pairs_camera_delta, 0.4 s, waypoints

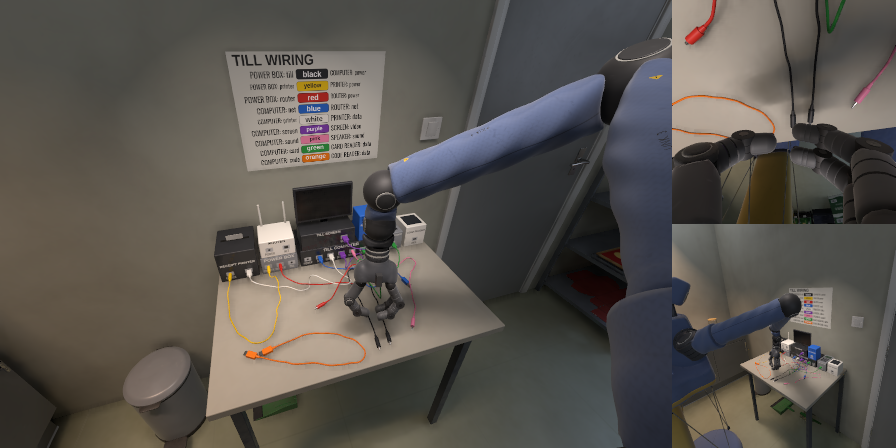R 100 249 737, -1 94 35, 100 0 4, 16, tips 0 -20 159, 15 19 160, -15 19 160. Base. Head -17 32. Camera 1501, 0 -84 -54

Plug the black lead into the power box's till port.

position x=+17 y=+5 z=-9 rotation rx=-0.8 ry=-7.1 rz=-6.0 grip=+1 thumb thumb_x=+0 thumb_y=-1 thumb_z=+0 index index_x=+0 index_y=+1 index_z=+0 middle middle_x=+0 middle_y=+0 middle_z=+0 | base forward=+0 left=+0 turn_left=+0.0
